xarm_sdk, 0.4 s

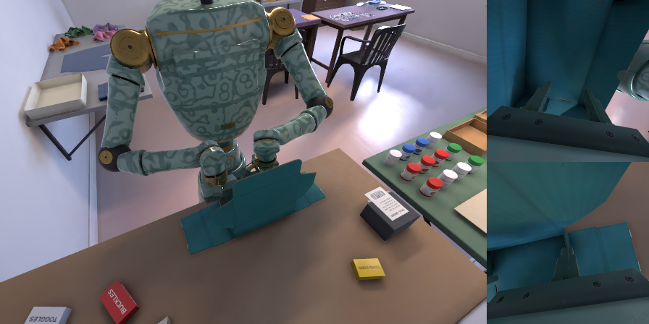R 436 -120 77, 46 2 -89, 1 -100 -1, 0. L 378 44 73, 1 0 -100, -100 -2 -1, 63. Base. Camera 812 -208 723, -64 26 -72, 39 92 -2
right.set_servo_cartesian([435.5, -119.8, 76.9, -179.3, -27.2, 0.5])
right.set_gripper_position(0)
left.set_servo_cartesian([378.1, 43.6, 73.4, -179.5, 0.2, -89.0])
left.set_gripper_position(483)
base.move(0.0, 0.0, 0.0)

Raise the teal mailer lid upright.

right.set_servo_cartesian([435.0, -120.6, 69.7, -179.5, -26.4, 0.5])
left.set_servo_cartesian([342.3, 100.1, 99.1, -180.0, 0.7, -88.5])
base.move(0.0, 0.1, 0.0)
